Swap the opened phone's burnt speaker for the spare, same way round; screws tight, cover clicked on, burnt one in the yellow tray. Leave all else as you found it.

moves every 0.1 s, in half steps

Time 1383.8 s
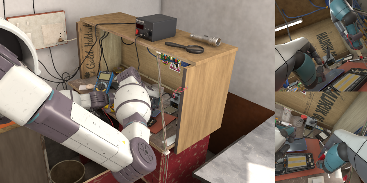C528 R521683538501600507589496546000t522544653i524570655m509556579e499647410 L510692568573566521442574466000t524455633i527428636m509446592e346672520

R506498501504390502500e572440408
R504500502505396504500
R507498503503404505500
R504502502503428505500
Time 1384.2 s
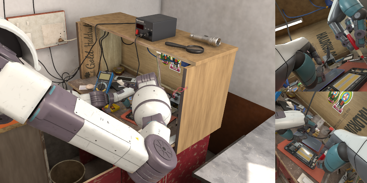C528 R521683538497600505545497589000t522544652i524570655m509556579e512635397 L510692568573566521442574466000t524455633i527428636m509446592e346672520

R504500502503462505500
hold
R500498500
hold
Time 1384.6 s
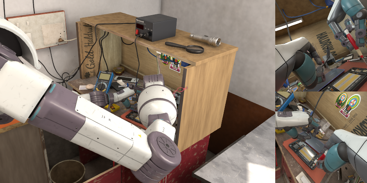C528 R521683539494600506530496595000t522544652i524570655m509556579e514632396 L510692568573566521442574466000t524455633i527428636m509446592e346672520

R501500502
R502500506
R500500507
R499502506
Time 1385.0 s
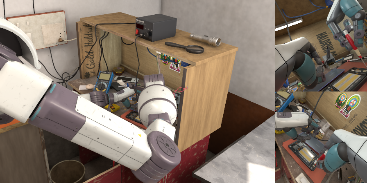C528 R521683540494600506530496595000t522544652i524570655m509556579e514632397 L510692568573566521442574466000t524455633i527428636m509446592e346672520

hold
R500504500
R502504499
R502508499
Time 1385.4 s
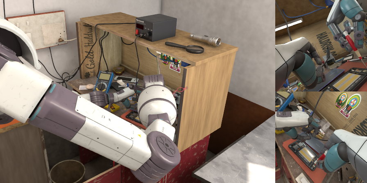C528 R521683540494600506530496595000t522544652i524570655m509556579e514632397 L510692568573566521442574466000t524455633i527428636m509446592e346672520

R500508500
hold
hold
hold
R502498499
